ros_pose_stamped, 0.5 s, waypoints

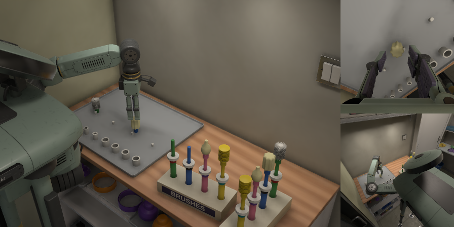R 637 118 99, 0 0 -100, -77 -64 0, 48. Base. Camera -240 -874 993, 60 56 -57, 67 -74 -2
pose: {position: {x: 0.6368, y: 0.1178, z: 0.0989}, orientation: {x: 0.906, y: -0.424, z: 0.000, w: 0.002}}
gripper: {position: 0.0475}
base: {forward: 0.0000, left: 0.0000, turn_left: 0.000}

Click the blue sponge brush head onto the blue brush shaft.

pose: {position: {x: 0.6363, y: 0.1186, z: 0.0848}, orientation: {x: 0.905, y: -0.424, z: 0.000, w: 0.001}}
base: {forward: -0.0005, left: -0.0001, turn_left: 0.000}
